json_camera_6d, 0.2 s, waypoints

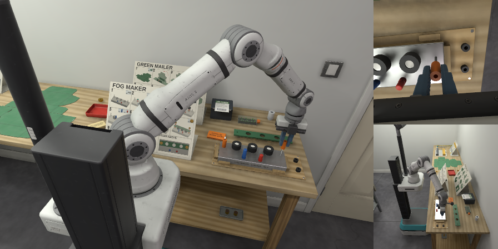R 417 79 1005, -3 82 57, 98 14 -15, 17. Base. Camera 734, 3 -82 -57
{"arm": {"position": [0.417, 0.079, 1.005], "rotation": [0.205, -0.553, 0.807, 0.978, 0.142, -0.151], "gripper": 0.017}, "base": [0.000, 0.000, 0.000]}

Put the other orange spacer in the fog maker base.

{"arm": {"position": [0.417, 0.095, 1.018], "rotation": [0.205, -0.554, 0.807, 0.978, 0.141, -0.151], "gripper": 0.000}, "base": [0.000, 0.000, 0.000]}
